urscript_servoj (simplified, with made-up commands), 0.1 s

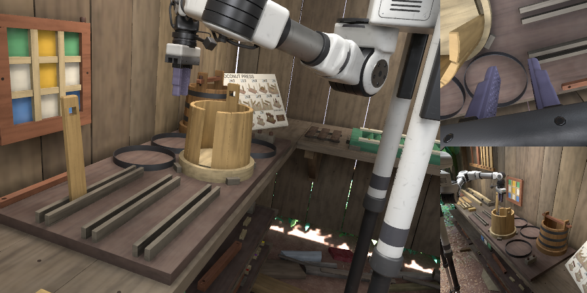R joints -56 103 81 114 76 95 125, 678 -11 282, 0 6 -100, 7 100 6, 33. Torso joints 690. Base. Camera 277 889 430, 28 -92 -29, -94 -32 10
servoj([-0.9715, 1.8027, 1.4130, 1.9852, 1.3281, 1.6655, 2.1765])
rq_move(178)
set_torso([0.690])
set_base([0.000, 0.000, 0.0000])

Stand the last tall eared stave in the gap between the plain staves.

servoj([-1.0259, 1.8229, 1.4276, 1.8671, 1.3157, 1.6859, 2.0692])
set_base([0.000, 0.000, -0.0002])
